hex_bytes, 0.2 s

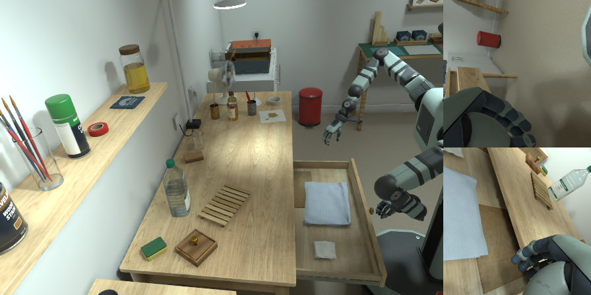R 487 964 1448, 0 100 0, -91 0 -42, 52, tips 12 7 105, 18 72 106, 3 72 105, -11 73 102. L 632 1166 1092, -44 89 4, -19 -5 -98, 3, tips 13 -32 104, 18 -47 105, 4 -47 105, -11 -48 102. Base. Camera 1858, -6 54 84, 99 10 0

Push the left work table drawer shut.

80080080080080080059480080080080080080080080080080080080078D807840800800800F5D800800800800800800800800800800800800800800800
